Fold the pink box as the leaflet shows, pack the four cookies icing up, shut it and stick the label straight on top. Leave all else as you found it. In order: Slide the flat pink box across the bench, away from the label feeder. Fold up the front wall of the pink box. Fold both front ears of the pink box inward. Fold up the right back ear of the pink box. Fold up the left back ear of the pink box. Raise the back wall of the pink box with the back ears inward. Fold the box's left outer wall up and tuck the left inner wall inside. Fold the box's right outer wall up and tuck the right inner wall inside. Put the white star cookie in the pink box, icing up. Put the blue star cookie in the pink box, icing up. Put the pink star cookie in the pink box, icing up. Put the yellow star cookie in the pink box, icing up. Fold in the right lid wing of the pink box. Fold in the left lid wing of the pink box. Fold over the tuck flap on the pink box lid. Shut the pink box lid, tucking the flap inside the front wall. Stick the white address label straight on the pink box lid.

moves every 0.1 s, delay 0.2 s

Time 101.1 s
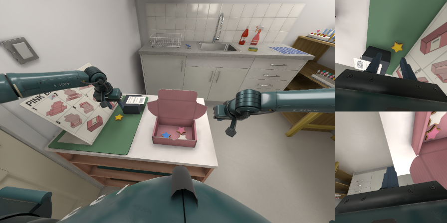C543 R562601344505587550400500510000e617524278 L426609372499597524400500494052e388537297 E506543

L497518501
hold
L501500500
hold
L500510500
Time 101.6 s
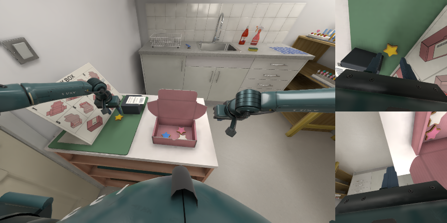C543 R562601344505587550400500510000e617524279 L422620373498597524400500493052e389541298 E506543

L500526500e506507506
L500534500500501500500
L500530501
L500520500
hold
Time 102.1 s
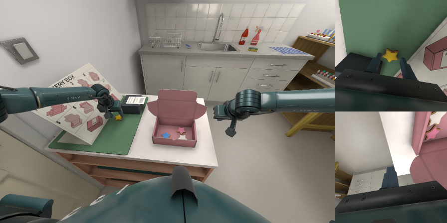C543 R562601344505587550400500510000e617524279 L422629373498597524400500493052e391544300 E506543

hold
hold
L500502500500500500497
hold
hold
L500502500500500500497
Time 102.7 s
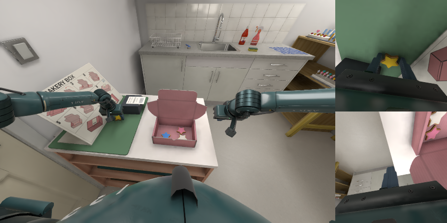C543 R562601344505587550400500510000e617524279 L422634374498597524400500493049e392546301 E506543

hold
L500502500500500500497
hold
L500502500500500500497
hold
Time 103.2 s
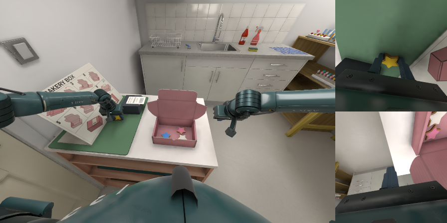C543 R562601344505587550400500510000e617524279 L422634374498597525400500494043e392546301 E506543

L500502500500500500497
hold
L500502500500500500497
hold
L499502500499500500497
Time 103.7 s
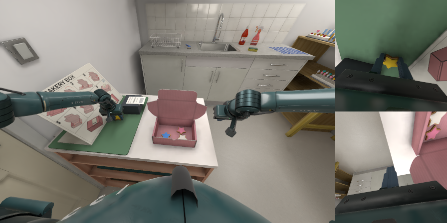C543 R562601344505587550400500510000e617524279 L422634374498597525400500494034e392546301 E506543

hold
hold
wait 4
L499485500500500500500
L499466499
L501449500
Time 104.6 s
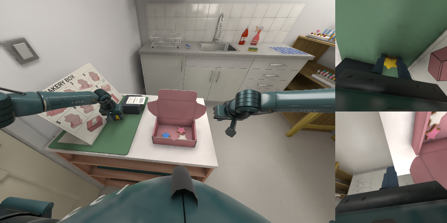C543 R562601344505587550400500510000e617524279 L422634374498597524400500494033e392546301 E506543

L504445498
L513450494501502500500
L525461488502504500500e496482494
L540477481502507500500e501487500
L553490475503509500500e506491505
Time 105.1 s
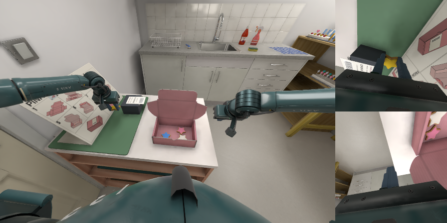C543 R562601344505587550400500510000e617524279 L425610372499597525400500495033e388537297 E506543

L559499471503509500500
L560503468503507500500
L560506469502505500500
L560510472
L560512480498501499500
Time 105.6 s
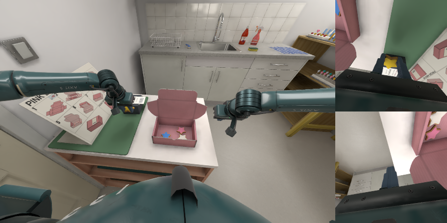C543 R562601344505587550400500510000e617524278 L455604357502595531400499509033e394532302 E506543

L562513488496500500500e550502531
L562514496496500500500
L559517500497500500500
L547524502497500500500
L534532503
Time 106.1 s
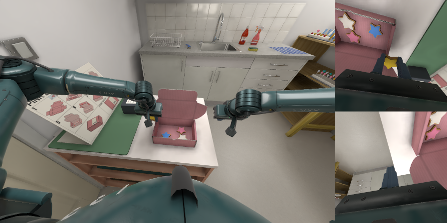C543 R562601344505587550400500510000e617524278 L484610349502596527401499511033e415534315 E506543

L519538503499500499500
L508540503
L502534503
L501526502
L500514501
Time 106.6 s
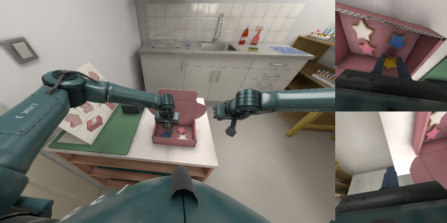C543 R562601344505587550400500510000e617524278 L501627351502597524401500511033e432545320 E506543

hold
hold
L500500500500500500519
hold
L500499500
